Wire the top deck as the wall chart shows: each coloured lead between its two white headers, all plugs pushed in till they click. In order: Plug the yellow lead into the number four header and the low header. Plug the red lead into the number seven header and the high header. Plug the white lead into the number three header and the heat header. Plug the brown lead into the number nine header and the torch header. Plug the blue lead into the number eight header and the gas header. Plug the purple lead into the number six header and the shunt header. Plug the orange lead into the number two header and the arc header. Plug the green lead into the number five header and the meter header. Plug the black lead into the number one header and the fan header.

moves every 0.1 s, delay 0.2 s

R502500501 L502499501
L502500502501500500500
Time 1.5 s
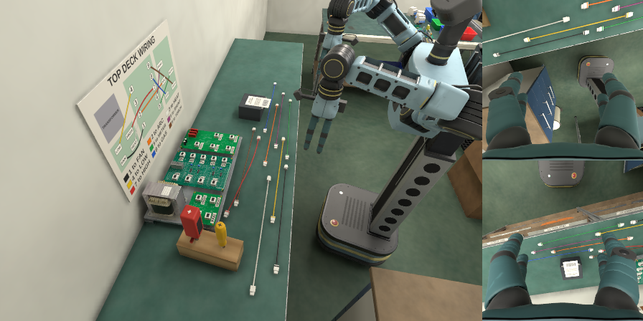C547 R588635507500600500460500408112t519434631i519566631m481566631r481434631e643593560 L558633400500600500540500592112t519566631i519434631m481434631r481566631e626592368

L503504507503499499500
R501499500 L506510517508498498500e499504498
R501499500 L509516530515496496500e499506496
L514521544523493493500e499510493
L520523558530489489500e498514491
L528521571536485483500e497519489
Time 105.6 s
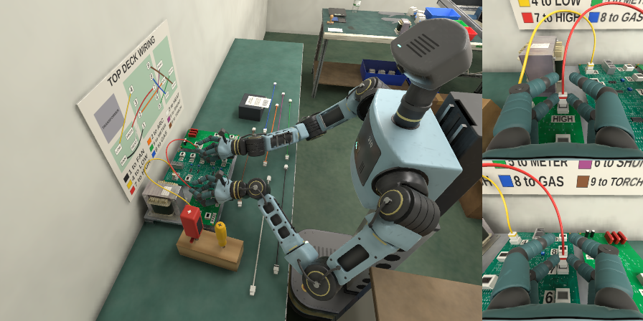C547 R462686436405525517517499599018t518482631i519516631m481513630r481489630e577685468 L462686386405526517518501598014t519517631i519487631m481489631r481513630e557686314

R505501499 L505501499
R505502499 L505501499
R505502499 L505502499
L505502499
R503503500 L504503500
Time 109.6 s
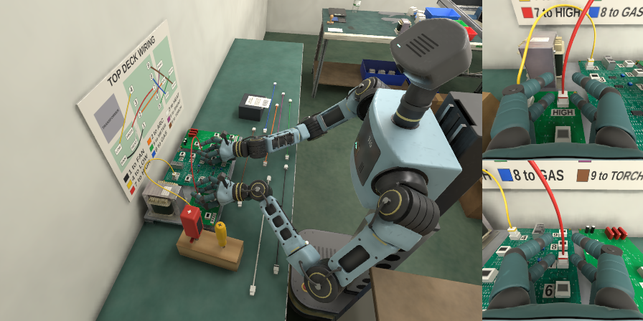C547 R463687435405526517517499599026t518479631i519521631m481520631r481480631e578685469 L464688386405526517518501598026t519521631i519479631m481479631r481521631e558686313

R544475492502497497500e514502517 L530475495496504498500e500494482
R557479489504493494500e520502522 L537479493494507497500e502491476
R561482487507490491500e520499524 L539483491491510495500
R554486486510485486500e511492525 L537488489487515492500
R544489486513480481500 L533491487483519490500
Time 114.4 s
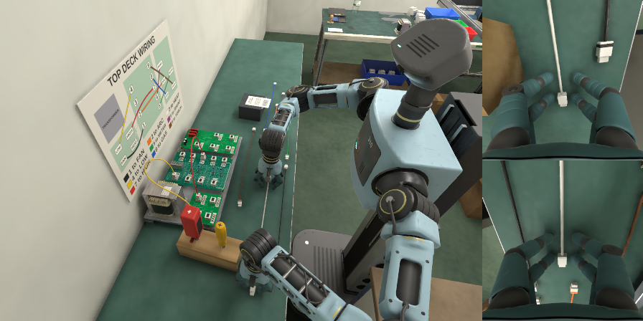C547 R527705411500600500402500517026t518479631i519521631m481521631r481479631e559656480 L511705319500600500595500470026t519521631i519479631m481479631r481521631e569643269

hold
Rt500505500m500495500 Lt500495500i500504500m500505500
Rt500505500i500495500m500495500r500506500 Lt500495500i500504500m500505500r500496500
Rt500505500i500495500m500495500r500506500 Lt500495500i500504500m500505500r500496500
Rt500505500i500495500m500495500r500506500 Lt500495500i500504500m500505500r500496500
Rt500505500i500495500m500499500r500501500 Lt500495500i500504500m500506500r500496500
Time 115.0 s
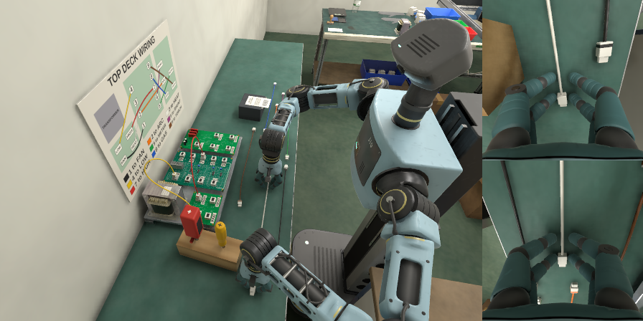C547 R527705411500600500402500517014t518486631i519515631m481515631r481485632e559656480 L511705319500600500595500470015t519515631i519484631m481484631r481517631e569643269

Rt500505500i500495500r500501499 Lt500495500i500504500m500501500r500501500
Rt500505500i500495500 Lt500495500i500504500r500501500
Rt500505500i500495500 Lt500495500i500504500
Rt500505500i500495500 L501500500t500495500i500504500
Rt500506500i500495500 Lt500495500i500504500
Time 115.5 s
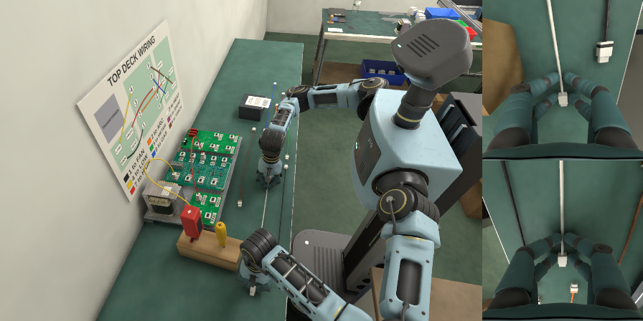C547 R527705411500600500402500517000t518493631i519508631m481514631r481485632e559656480 L511705319500600500595500470002t519507631i519489631m481486631r481516631e569643269

Rt500506499i500494499 Lt500498500i500501500m500502500r500499500
Ri500492499 Lt500488493i500519491m500520491r500481492
Rt500509495i500488494m500489496r500510496 Lt500477485i500534477m500536478r500465480
Rt500520488i500471482m500472485r500528486 Lt500470477i500543464m500543466r500457467
Rt500530479i500459466m500459471r500540472 Lt500472479i500541465r500458468
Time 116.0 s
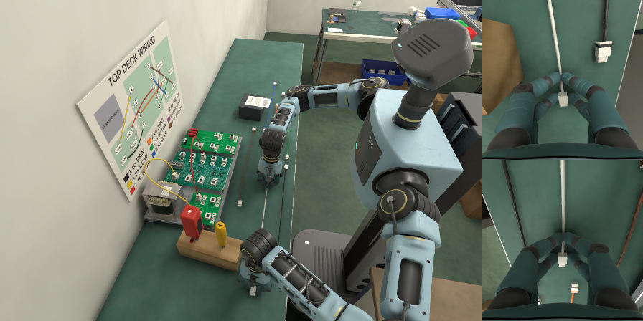C547 R527705411500600500402500517000t518495633i519508633m481514632r481485631e559656480 L511705319500600500595500470000t519503631i519491631m481488631r481514631e569643269

Rt500532476i500456461m500457466r500543467
Rm500458467
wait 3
Lt500501498i500509495
Rt500530478 Lt500515501i500491500
hold
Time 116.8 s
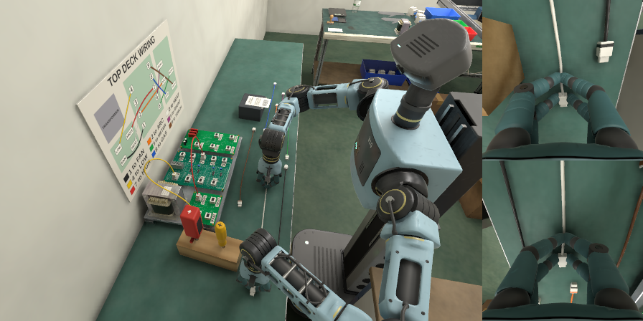C547 R527705411500600500402500518000t518497631i519506632m481512631r481488631e559656480 L511705319500600500595500470000t519503630i519492631m481489631r481513630e569643269

Li500491501
hold
Lt500503501
hold
hold
hold
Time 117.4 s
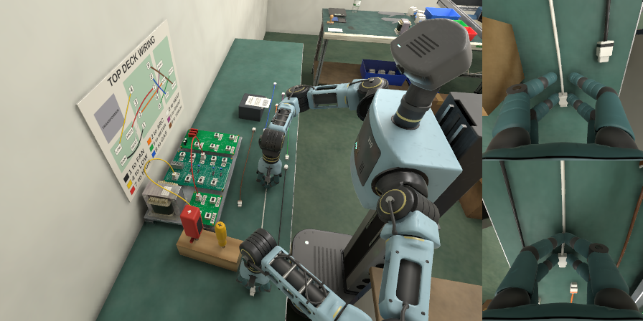C547 R527705411500600500402500518000t518497631i519506632m481512631r481488631e559656480 L511705319500600500595500470017t519517631i519484631m481489631r481513630e569643269

Rt500503496i500486491
Rt500486500i500508499
hold
Ri500510501 Lt500499500
Ri500508501
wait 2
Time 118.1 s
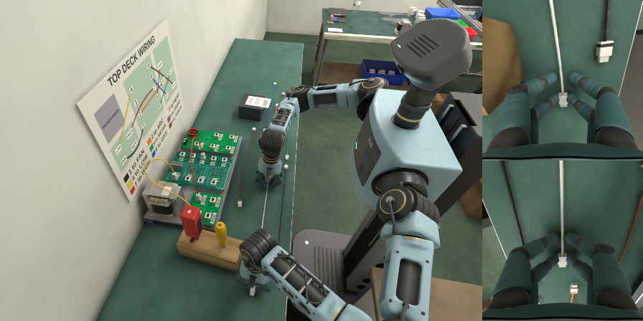C547 R527705411500600500402500517013t518484631i519513631m481512631r481488631e559656480 L511705319500600500595500470017t519517631i519484631m481489631r481513630e569643269

Lt500501499
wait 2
Lt500500501
hold
Li500499501
R502499501 L502499501
R506493503 L506493504500498500500
R512485506 L511485508500496501500
R520473512500501501500 L519473515501492501500
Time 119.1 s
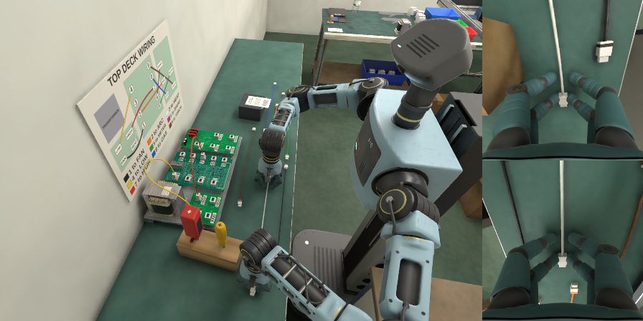C547 R527705411500600500402500517017t518483631i519517631m481512631r481488631e559656480 L511705319500600500595500470018t519517631i519483631m481489631r481513630e569643269

R524465519498503503500 L523466522503489502500
R517465531495507506500 L517465534507485504500
R506470541492511510500 L506470544511482507500
R495477548489515513500 L495476551515481510500
R488481551488516514500 L489481553516481511500
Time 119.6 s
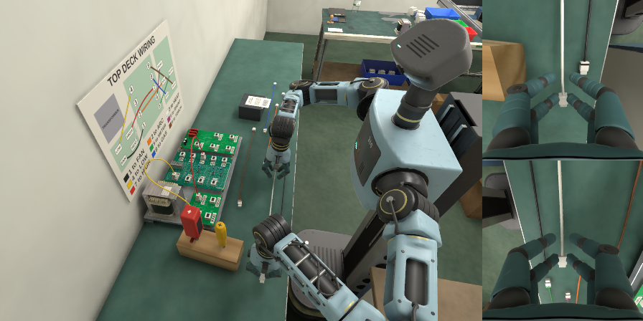C547 R534692419494600496403495523018t518483631i519517631m481512631r481488631e567652493 L518693328495600505599505486018t519517631i519483632m481489631r481513630e570640268

R485483550487517515500 L486483552517481512500
R483484546487517516500 L484484550518481513500
R480485539487519518500e552481527 L481485545520480514500
R477485532486520518500e545483519 L478485540520479515500e489514510
R472485522485520519500 L474486533521478515500e493513508
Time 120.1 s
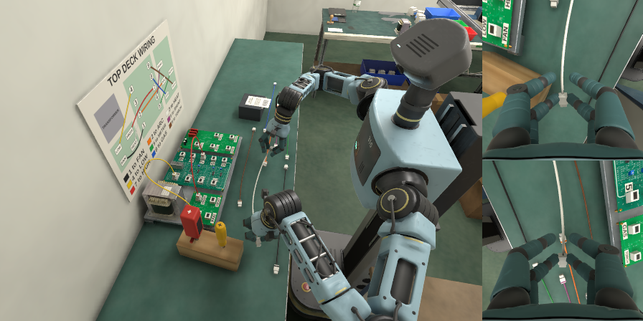C547 R527684440469593482415481549018t518483631i519517631m481512631r481488631e592646511 L511684351474593524596522519018t519517631i519483632m481489631r481513630e563648273

R469487512484520520500 L471487526521478516500
R467488504484521521500 L470489521522477516500
R467490498483522521500 L471490516523476517500
R470492491483523522500 L474492512523475518500
R474495484482523522500 L478494508523475518500
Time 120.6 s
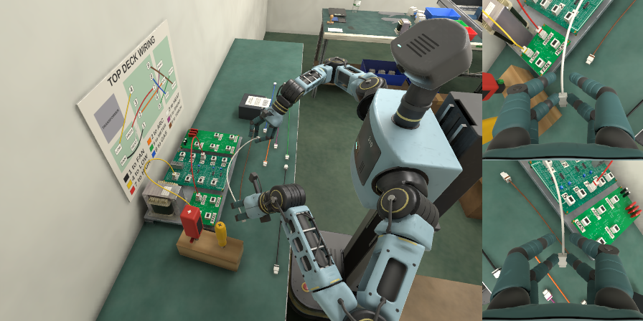C547 R513678447437574477442475578018t518483631i519517631m481512631r481488631e601645514 L498678365443574536576530558018t519517631i519483632m481489631r481513630e560655277

R478497475482523523500 L483496505523475518500
R481498469483522522500 L487499501522476518500
R483499462485520519500 L490500499519479516500
R484500456487517516500e466552455 L492501498515483513500
R485500450491512512500 L493501498511487509500
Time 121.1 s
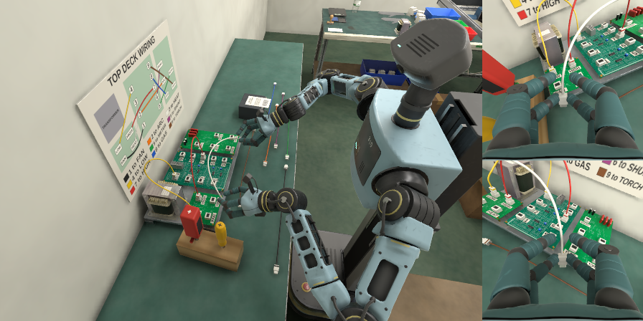C547 R501676439411544487479486597018t518483631i519517631m481512631r481488631e593662505 L488676368415543530541519589018t519517631i519483632m481489631r481513630e564669283

R486500446494509509500 L494501499508491506500
R486500444496506506500 L495500499505494504500
R485499443496505505500e473529439 L495500498504495504500
R479500447497505504500e475521439 L496500498503496503500
R472500453497505503500 L497500499503496503500
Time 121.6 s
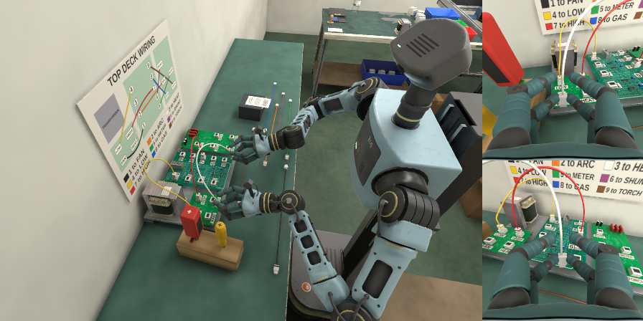C547 R493676417405530498497495600018t518483631i519517631m481512631r481488631e578679481 L485676367407529520524509597018t519517631i519483632m481489631r481513630e567677288

R462500469498506502500 L498499500
R454500486499506502500
R447501500499506501500e483494467
R444503507499506500500e482490469
R443505509500507500500e479485470
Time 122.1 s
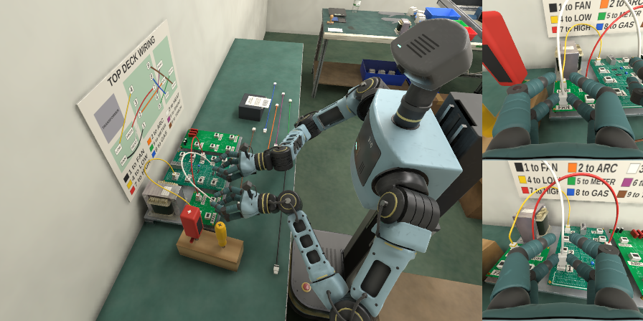C547 R476676403404526506506498600018t518483631i519517631m481512631r481488631e568680461 L483676366405526517519507598018t519517631i519483632m481489631r481513630e567678290

R445505509500507500500e477479471 L501500500
R455504507500506500500e480479475
R468503505
R484501502
hold
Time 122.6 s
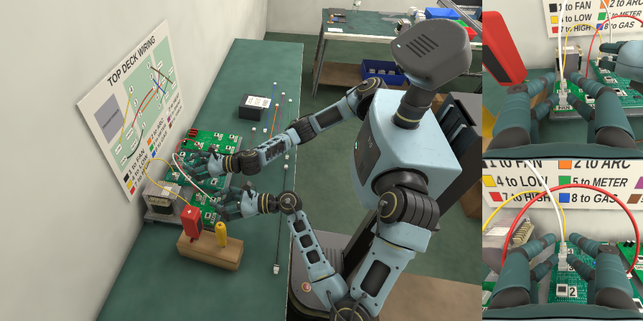C547 R452678407405526517517498599018t518483631i519517631m481512631r481488631e560673449 L483676366405526517519507598018t519517631i519483632m481489631r481513630e567678290

hold
hold
hold
hold
R503505501500501500500
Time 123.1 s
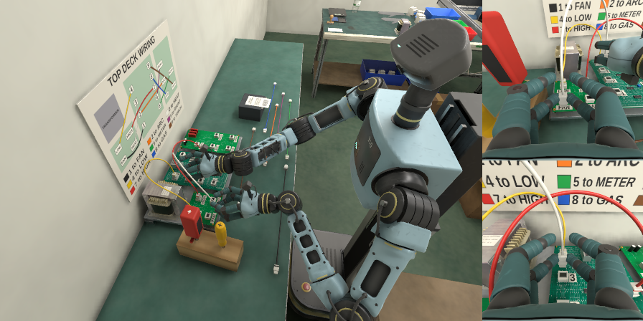C547 R449679407405526517517499599018t518483631i519517631m481512631r481488631e559672448 L483676366405526517519507598018t519517631i519483632m481489631r481513630e567678289

R504510501499502501500
R505514501e507509492
R505514500500502500500e508509491
R503512501
R501508501500501500500
R499505502
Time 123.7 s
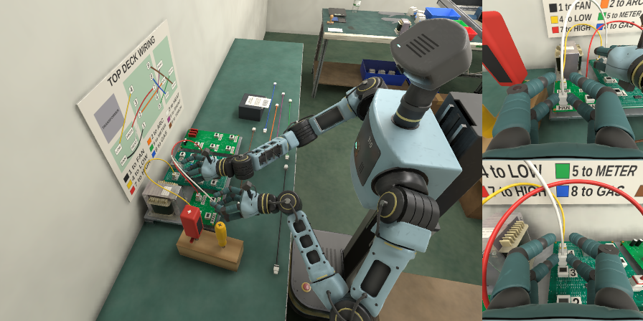C547 R450683407405526519519499598018t518483631i519517631m481512631r481488631e562675446 L483676366405526517519507598018t519517631i519483632m481489631r481513630e567678289

R499504501
R500502501
R501501501
R502501501
R503502500
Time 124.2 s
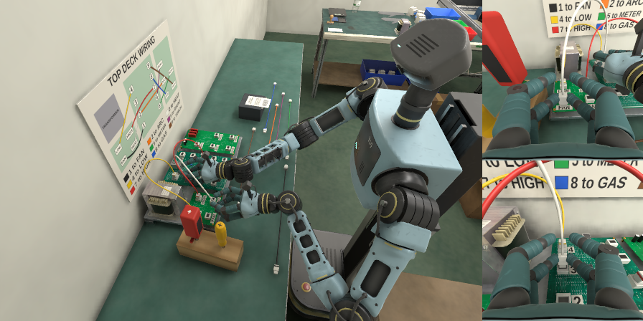C547 R450686407405526519520499598018t518483631i519517631m481512631r481488631e562675445 L483676366405526517519507598018t519517631i519483632m481489631r481513630e567678289

R504502500 L501499501
R505501500
R505501500
R505502500
hold
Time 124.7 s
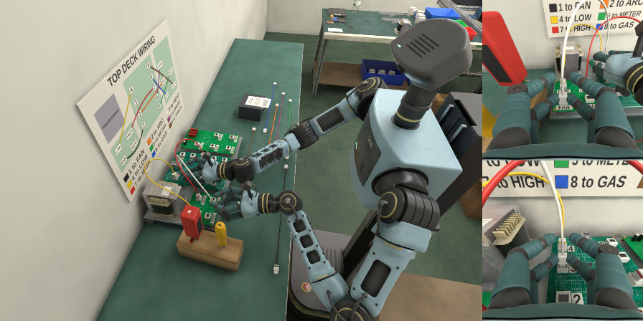C547 R451686407405525519520499598018t518483631i519517631m481512631r481488631e562675445 L483676366405526517519507598018t519517631i519483632m481489631r481513630e567678290

R504503500
hold
hold
hold
hold
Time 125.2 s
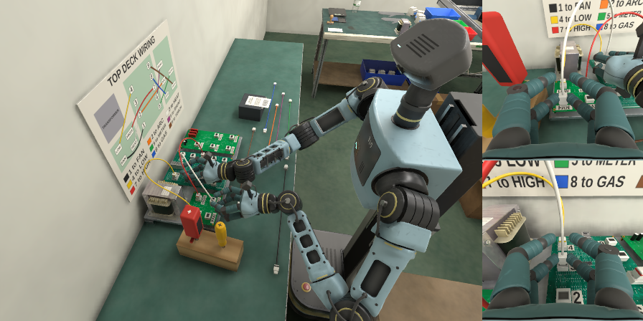C547 R451686407405525519520499598018t518483631i519517631m481512631r481488631e563676445 L483676366405526517519507598018t519517631i519483632m481489631r481513630e567678289

hold
hold
hold
hold
R502505501
R502507501
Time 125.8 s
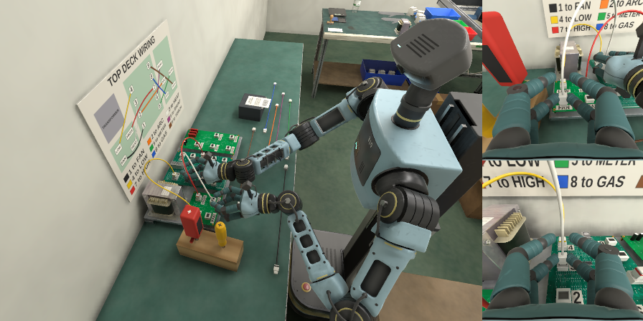C547 R451686407405525519520499598018t518483631i519517631m481512631r481488631e563676445 L483676366405526517519507598018t519517631i519483632m481489631r481513630e567678289

R501509501
R501509501e503503495
R501510501e504504493
R501509501e504504493
R500509501e503503495
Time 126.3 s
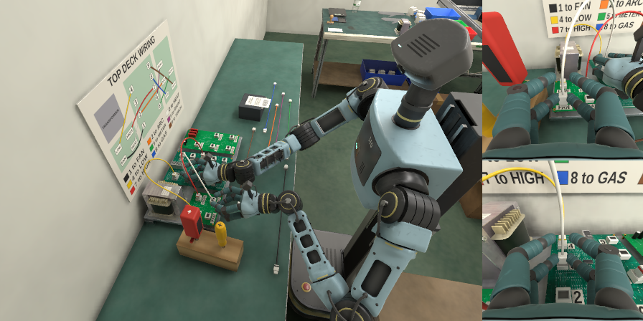C547 R451688407405525519520499598018t518483631i519517631m481512631r481488631e563677444 L483675366405526517519507598018t519517631i519483632m481489631r481513630e567678290

R500508501
R500504501
R501500501
R501500501
hold
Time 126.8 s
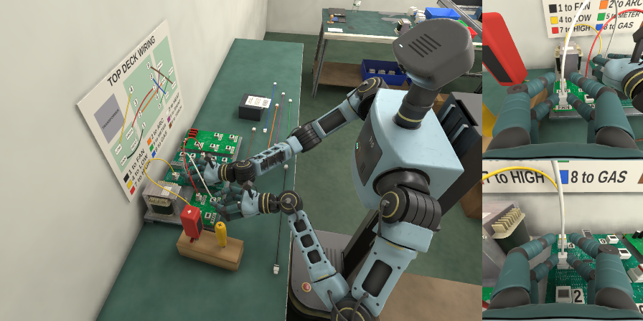C547 R451688407405525519520499598018t518483631i519517631m481512631r481488631e564677443 L483676366405526517519507598018t519517631i519483632m481489631r481513630e567678290

hold
Rm500466478r500534478
Rm500487495r500513495
Rt500499500i500501500m500501500r500499500
Rt500496500i500504500m500503500r500497500
Rm500504500r500496500
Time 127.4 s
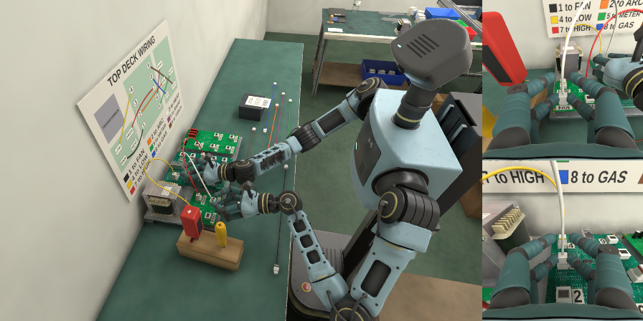C547 R451688407405525519520499598018t518483631i519517631m481513631r481487631e564677443 L483676366405526517519507598018t519517631i519483632m481489631r481513630e567678290

Rm500503499
Ri500502500
Rm500504500r500496500
Rm500504500r500496500
hold
R502498501
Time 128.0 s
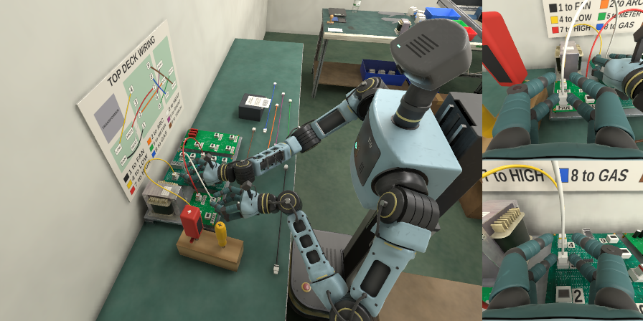C547 R451688407405526519520499598026t518479631i519521631m481518631r481482631e564677443 L483676366405526517519507598018t519517631i519483632m481489631r481513630e567678289

R505490500r500499500
R511482499
R527477496
R542476493e515515511
R556480490e521520512
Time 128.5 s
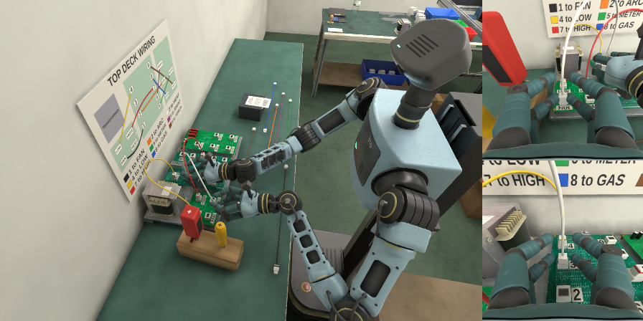C547 R454684407405526519520499598026t518479631i519521631m481521631r481479631e566679445 L483676366405526517519507598018t519517631i519483632m481489631r481513630e567678289

R563484490e524520511 L502499502
R566488496501499499500e527521514 L502499508
R564489505502497497500e528518520 L504499516
R556492522504495494500e527514532 L506500530
R545494535506492492500e525508542 L506501540
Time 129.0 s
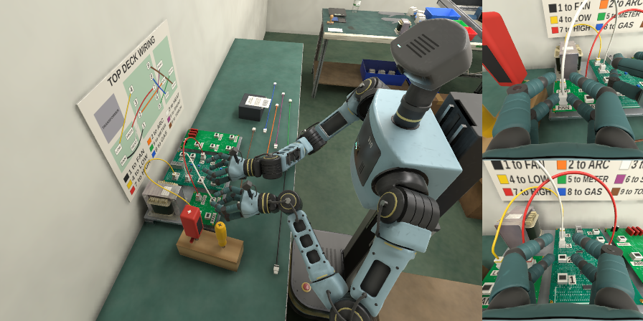C547 R479676403405526518518499598026t518479631i519522631m481521631r481479631e577688452 L483675367405526517519507598018t519517631i519483632m481489631r481513630e566680292

R533496535508489489500e518501542 L494502540
R523497526508487488500e509496534 L481504533
R513498513506490491500 L475506520
R506499505504495495500 L477508510501500500500
L486505503
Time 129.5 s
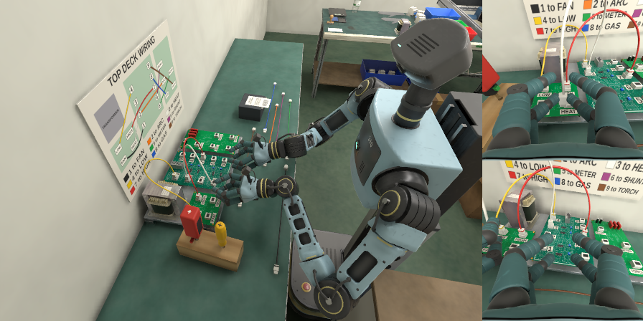C547 R496675415408538506501488599026t518479631i519522631m481521631r481479631e584689468 L480677383405526517519507598018t519517631i519483632m481489631r481513630e560685307

L494502500
hold
hold
hold
hold
